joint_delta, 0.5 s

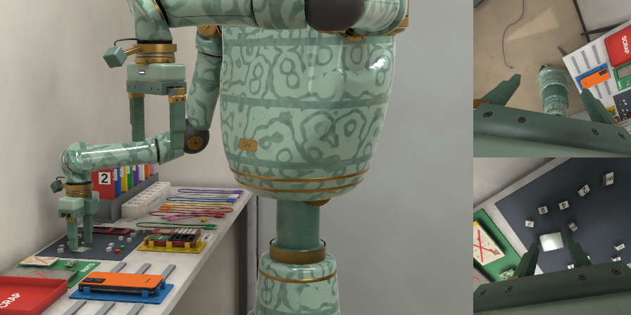R joints 0 18 20 80 49 -103 71, 313 -461 25, 0 -1 -100, -87 -50 0, 50. L joints 90 34 -89 102 124 -109 103, 441 135 360, 0 0 -100, 0 -100 0, 110. Torso joints 500. Base. Camera 1001 1070 503, -60 -78 -16, -79 61 0

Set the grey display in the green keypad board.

R502501492476487531486487 B500500500
